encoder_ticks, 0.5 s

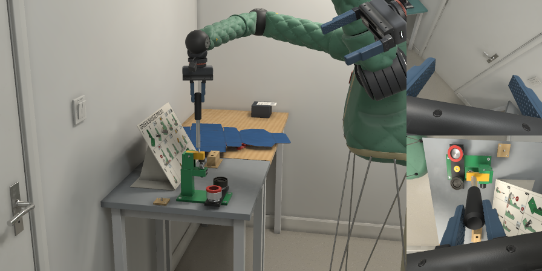R joints 101 34 -97 110 -83 86 -29, 705 -38 392, 1 0 -100, 97 25 1, 26. L joints 154 9 72 128 90 96 -104, 220 764 703, 88 24 -40, 41 -82 41, 110. Torso joints 805. Base. Camera 235 1937 842, 21 -94 -28, -98 -22 -1
3195,2434,941,3302,1105,3022,1720,26,3804,2154,2864,3503,3074,3139,868,110,805,0,0,2048

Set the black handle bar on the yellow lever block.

3194,2432,940,3306,1103,3022,1725,0,3804,2153,2863,3503,3074,3139,868,110,805,0,0,2048
